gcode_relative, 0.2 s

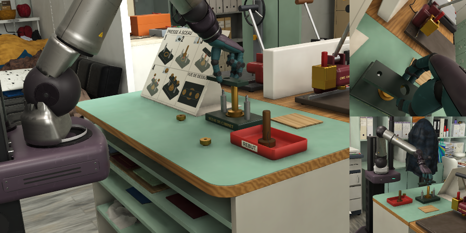R 582 176 146, 0 0 -100, 100 10 0, 34, tips 15 22 124, 23 71 125, 7 71 126, -10 42 56, -22 42 51. Camera -53 -908 382, 38 89 -27, 91 -41 -7

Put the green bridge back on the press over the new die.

G91 G1 X8.3 Y-0.2 Z-7.6 A0.0 B0.0 C0.0 S19.2
